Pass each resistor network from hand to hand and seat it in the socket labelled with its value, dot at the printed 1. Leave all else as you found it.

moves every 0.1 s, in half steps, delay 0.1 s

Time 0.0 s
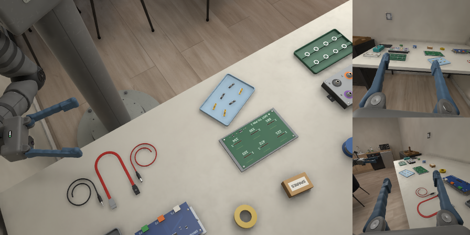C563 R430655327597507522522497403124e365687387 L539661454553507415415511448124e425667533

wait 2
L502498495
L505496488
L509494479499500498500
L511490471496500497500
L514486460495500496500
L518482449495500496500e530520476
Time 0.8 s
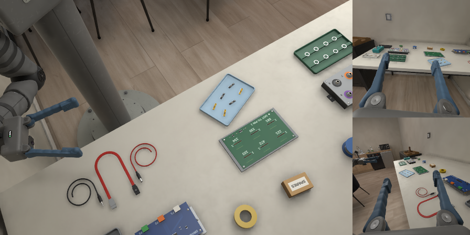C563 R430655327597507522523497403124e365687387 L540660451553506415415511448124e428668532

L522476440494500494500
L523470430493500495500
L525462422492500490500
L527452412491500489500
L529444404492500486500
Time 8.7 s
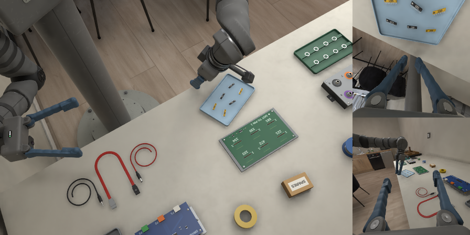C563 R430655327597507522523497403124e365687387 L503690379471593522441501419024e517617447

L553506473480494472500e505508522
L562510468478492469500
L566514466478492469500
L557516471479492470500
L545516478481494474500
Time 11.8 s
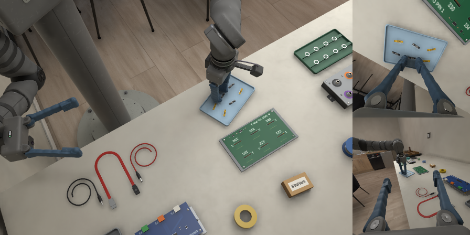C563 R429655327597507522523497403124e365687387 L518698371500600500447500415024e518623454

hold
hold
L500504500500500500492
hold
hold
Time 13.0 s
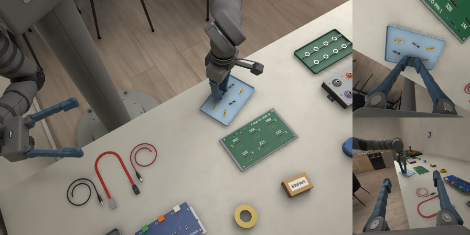C563 R430655327597508524524498403119e365687387 L518696371500600499446499416017e518622454

R562508516522486527460e484502447 L499468494477516499500
R588512522525484532460e494500430 L497466490472520499500
R614516528527484537460e500498418 L496464489470522496500
R629518536526484538462e508494407 L496466489470522496500
R639520537524486539500e516488400 L496470489470520496500
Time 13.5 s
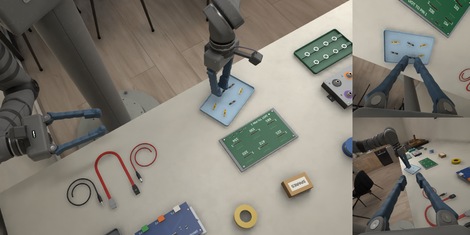C563 R445657331591522535532518407023e362688376 L518690369500599483436487424017e520622463

R643522540522488536500e527482396 L496472489472518495500
R645522539519490535500e538476395 L496476489472518495500
R643522540519492535500e549468395 L495478487474518494500
R643522540519494535500e567462401 L495480487474518494500
R643524540518494536500e583454411 L496482489476516493500
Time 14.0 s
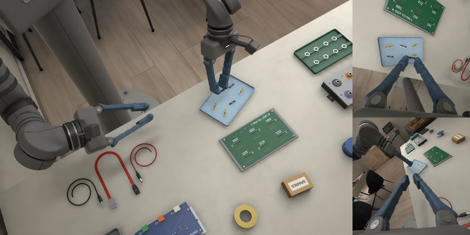C563 R473661339580537548533540414012e368684355 L517685367501594465427477436017e520624472

R642526542518494536500e597446419 L496482489475516491500
R642526542516494537500e609438428 L496482489475516491500
R642528545515496540500e616428436 L496482489472518490500
R638528547516496541500e627420453 L496484489471518489500
R627532548516496546500e627412462 L496486489468518488500
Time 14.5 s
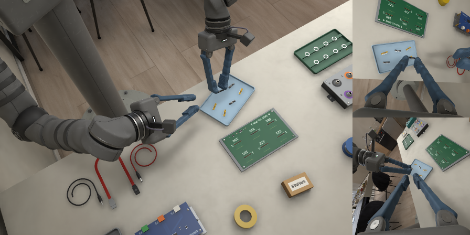C563 R501666347566549557524557422012e386673339 L516681365501586450418472450017e519627480

R613532547514498547500e626408476 L496488489467518486500
R585530542512498546500 L497490490470516487500
R559526536509500541500 L497492495474514487500
R533520527508500530500 L498494496479510491500
R518514520505500522500 L498496496484508493500
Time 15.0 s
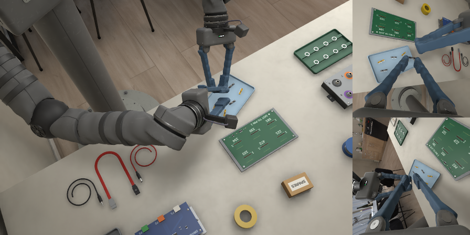C563 R520672355548561564507570428012e409657333 L515679363501575434411471465017e516632489

R508512514
R503508510
hold
hold
hold
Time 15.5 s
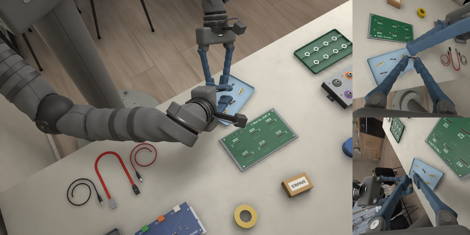C563 R521674358543563565502571430012e414653334 L515679362501571430409471469017e515633492

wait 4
R496502505502498499500
R493506508503496496500
R491510512
R491512512503496496500
R493510513502498499500
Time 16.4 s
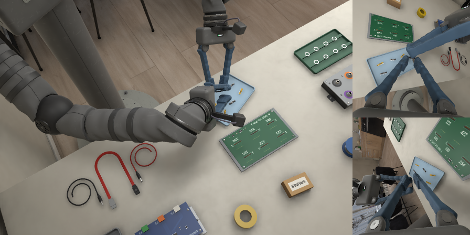C563 R520675359543562566504572430012e413654335 L515679362501571430409471469017e515633492

R494508510
R496506509
R497506506
R497504504
hold
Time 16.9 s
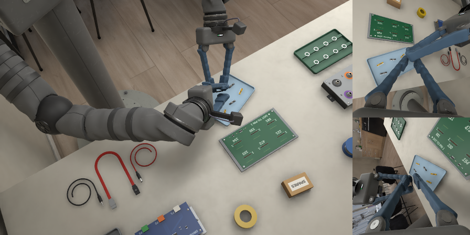C563 R519677361543561567504572431012e412656335 L515679362501571430409471469017e515633492

hold
R500500500500500500488
hold
hold
hold
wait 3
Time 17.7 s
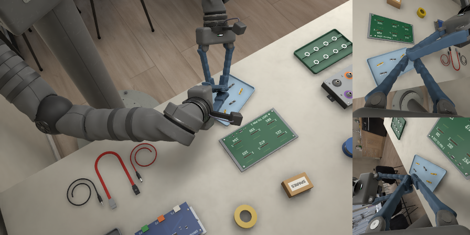C563 R519677361543561567504572431001e412656336 L515679362501571430409471469017e515633492

hold
L500500500500500500513
hold
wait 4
R501498497 L498500505
R503494494 L495500512
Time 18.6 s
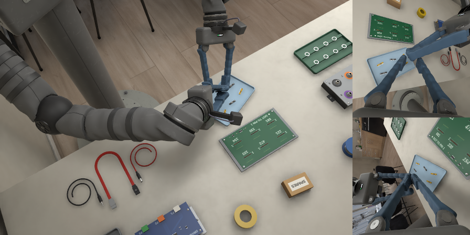C563 R519677361543561567505572431001e412656336 L515679362501571430409471469030e515633492

R506492490499500498500 L493500520500500500493
R508490486498498496500 L493500520504498503500
R511490483493496492500 L493500520507494505500
R514490476489496488500 L494502517515490510500
R517494465483494482500 L493504516523484512500
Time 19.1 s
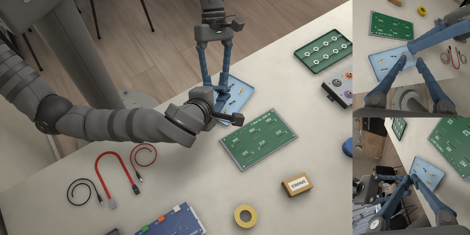C563 R520676359543561566506571430001e413654335 L514679365502572431410471468030e515632494

R522498453478492476500 L492508511530480518500
R527504442476490472500e503486489 L492510507533476518500
R529510433472490470500 L494514501536474519500
R533516427472490470500 L494518497537472518500
R533522423470490471500 L494518489537470518500
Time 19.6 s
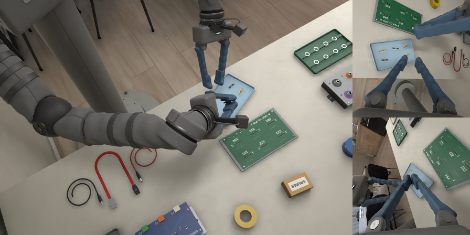C563 R525676349550563560522557421001e414651331 L513681368501585447420469449023e518629484

R533528420468488472500 L495522487536468516500
R533532423468488472500 L496524484537468514500
R532538425467488473500 L498528483536468512500
R529542429468490474500 L498530480538468511500
R527544433468490474500 L499532482537468509500
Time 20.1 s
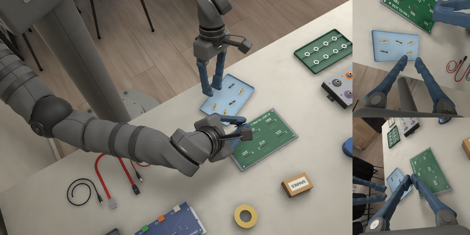C563 R532681334557564551538534414001e416646329 L512685365501595469436477426023e519626466

R524546441466490475500 L499536482538468506500
R520544450467490477500 L499536487535468506500
R515542462471490480500 L499534489531472503500
R509536475475492484500 L499528494526476502500
R506528485482494487500 L498522496519482501500
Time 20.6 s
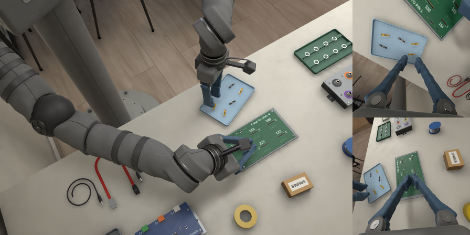C563 R536689324563565542548511413001e418645329 L512692362500600491453492412023e517624451

R502520492486496492500 L499518498513488499500
R503516496493498495500 L500516500
R501512497
hold
hold
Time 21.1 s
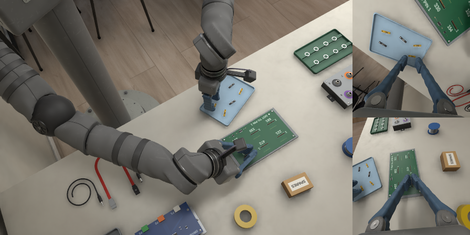C563 R536694322566564539550500414001e417647330 L512695362500600500461500408023e515624444

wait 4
L500502500
hold
hold
L500500500
hold
R500502500
R500504500
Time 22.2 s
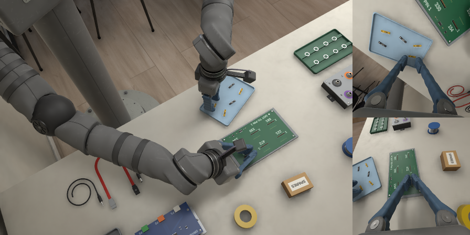C563 R536694322566564539550500414001e417647330 L512696362500600500461500408023e515624444

R500506500
hold
R500504500
hold
hold
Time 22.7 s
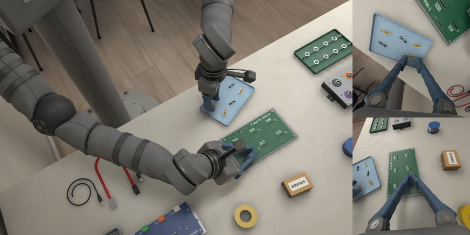C563 R536695322566564539550500414001e417647330 L512696362500600500461500408023e515624444

hold
R500500500500500500510
R500500500500500500506
hold
hold
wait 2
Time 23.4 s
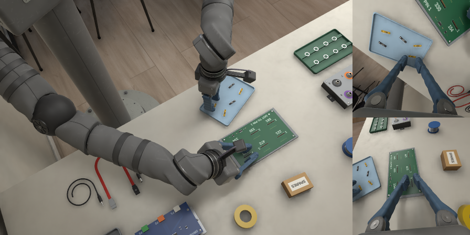C563 R536695322566564539550500414012e417647330 L512696362500600500461500408023e515624444

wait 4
R500494500e503502505
R499488503
R498486508
R493488513
hold
hold
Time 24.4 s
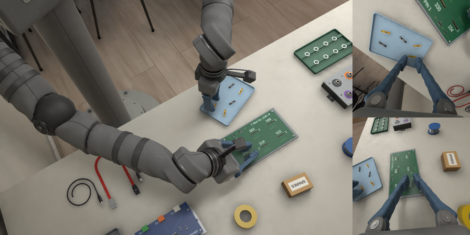C563 R536693323566564539550500414012e416648331 L512696362500600500461500408023e515624444

hold
R498502501500500500488
hold
hold
R500500500
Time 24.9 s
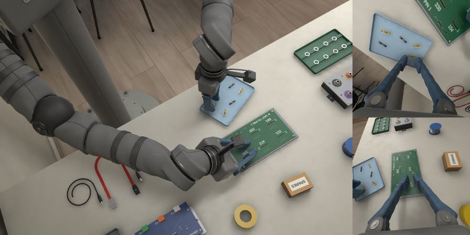C563 R535693324566564538550500414011e415649331 L512696362500600500461500408023e515624444

hold
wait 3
R502502499
R502506499
R500508500
R500506500
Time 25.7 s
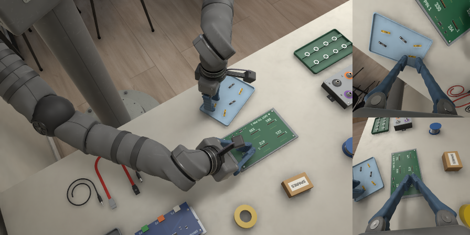C563 R536693323566564538550500414000e416649331 L512696362500600500461500408023e515624444

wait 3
R501506502
R501510502
R501514502
R501516502
R502520504
R502522504
hold
hold
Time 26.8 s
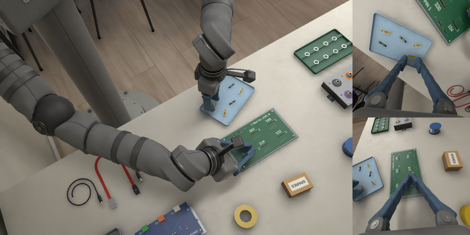C563 R536694323567564538550499414000e416649331 L512696362500600500461500408023e515624444

R499512503
R498504501
R498502501
hold
hold
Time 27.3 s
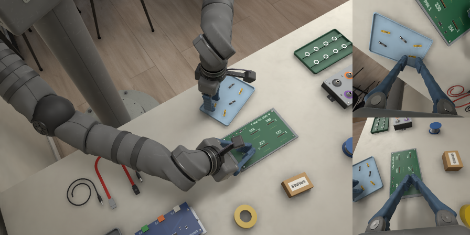C563 R536694323566564538550499414000e415649331 L512696362500600500461500408023e515624445

hold
R500494500
R500486500
R500478500 L499504498
R500474500 L499506498498500501500
R500474500 L499512498
R500476500 L500514500
